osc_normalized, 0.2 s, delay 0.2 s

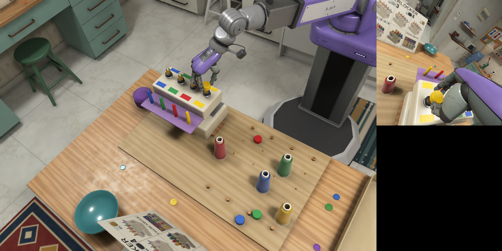R 701 -226 259, -1 1 -100, 90 -44 -1, 23, tips 15 28 122, 24 67 123, 6 67 122, -8 29 65, -16 31 57. Base. Camera 1230 266 1037, -37 -45 -81, -65 75 -11

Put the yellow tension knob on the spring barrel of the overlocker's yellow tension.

[0.004, 0.001, 0.005, -0.001, 0.006, -0.698, 0.81, 0.000, 0.000, 0.000, 0.000, 0.000, 0.000, 0.000, 0.000, 0.000, 0.000, 0.000, 0.000, 0.000, 0.000, 0.000, 0.000, 0.000, 0.000]
